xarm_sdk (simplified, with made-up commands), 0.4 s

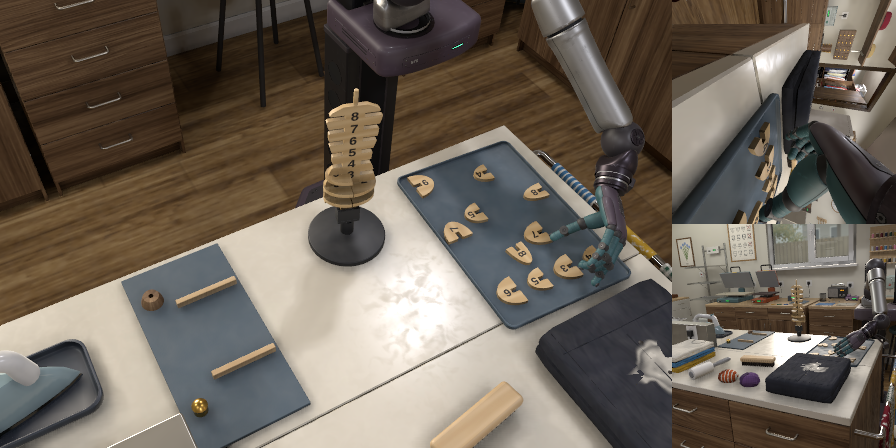R 725 -58 916, -6 -81 -59, 100 -7 0, 85, tips 15 -12 123, 18 106 124, 4 70 117, -12 78 121, -27 90 108. Base. Camera 1198 -876 1950, -56 35 -75, 51 86 1
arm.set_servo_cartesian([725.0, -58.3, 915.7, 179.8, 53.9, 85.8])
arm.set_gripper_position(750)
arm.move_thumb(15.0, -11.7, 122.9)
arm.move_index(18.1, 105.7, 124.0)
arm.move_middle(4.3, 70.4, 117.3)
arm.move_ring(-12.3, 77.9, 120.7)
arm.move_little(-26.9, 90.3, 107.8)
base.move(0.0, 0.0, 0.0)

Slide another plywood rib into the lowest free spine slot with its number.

arm.set_gripper_position(627)
arm.move_thumb(15.0, -11.9, 122.8)
arm.move_index(16.2, 105.9, 124.1)
arm.move_middle(6.3, 43.5, 76.5)
arm.move_ring(-10.4, 39.2, 69.7)
arm.move_little(-21.1, 38.6, 61.9)
base.move(0.1, -0.2, 0.0)
